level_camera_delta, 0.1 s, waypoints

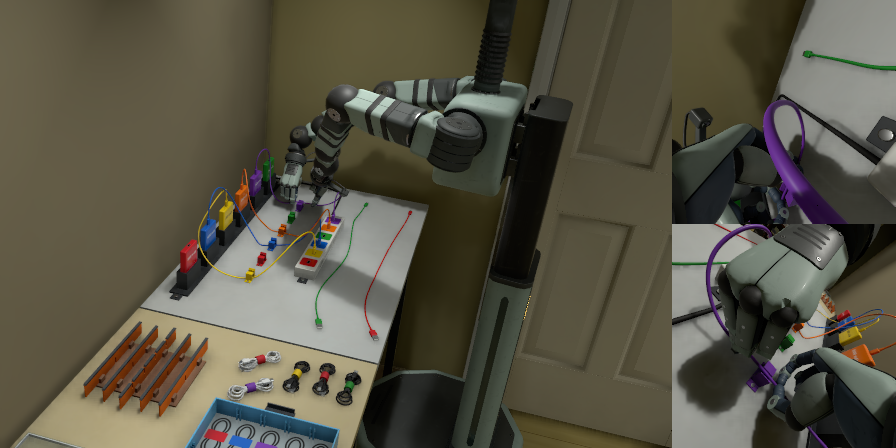R -44 930 1896, 1 100 -1, -25 0 -97, 0, tips 17 34 91, 19 44 92, 5 38 53, -9 36 47. L 21 915 1885, -33 94 8, -25 -1 -97, 0, tips 16 -32 106, 19 -43 106, 6 -38 53, -8 -36 47. Base. Camera 945, 4 46 89, 100 -10 0

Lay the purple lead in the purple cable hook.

R495511495501500501501t499506496i499494496m500500500r500500500 L502513494500499499500t498485495i497514495m500500500r500501501 B500500500
